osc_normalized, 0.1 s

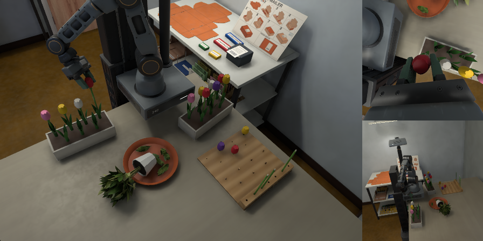R 15 -276 292, 47 23 -85, 43 -90 -1, 34. Base. Camera 895 -476 1058, -49 41 -77, 59 81 5

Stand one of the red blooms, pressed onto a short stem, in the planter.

[-0.002, -0.001, -0.012, 0.005, -0.001, 0.001, 0.42, 0.000, 0.000, 0.000]
